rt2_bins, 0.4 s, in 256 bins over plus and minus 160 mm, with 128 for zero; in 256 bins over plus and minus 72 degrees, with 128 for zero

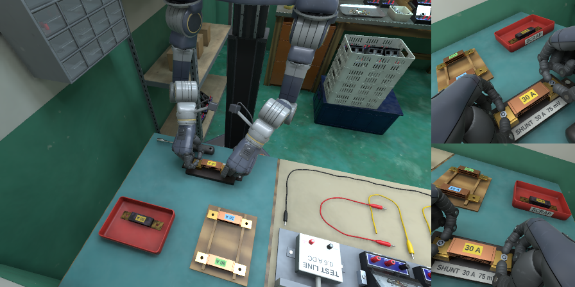R 459 -60 36, 6 36 -93, 98 -19 -1, 3, tips 17 33 107, 18 60 108, 6 43 66, -10 40 58, -22 40 53. L 460 38 37, -8 -36 -93, -98 19 1, 3, tips 18 -32 106, 19 -58 108, 6 -43 64, -9 -41 58, -22 -40 53. Base. Camera 847 106 633, -62 -17 -77, -25 97 0

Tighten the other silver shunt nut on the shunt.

0 128 128 128 128 127 195 244 128 128 127 128 130 128 128 128 131 128 128 130 128 128 130 129 129 128 128 127 195 242 128 128 128 128 127 128 128 128 130 128 128 129 128 128 129 128 128 128
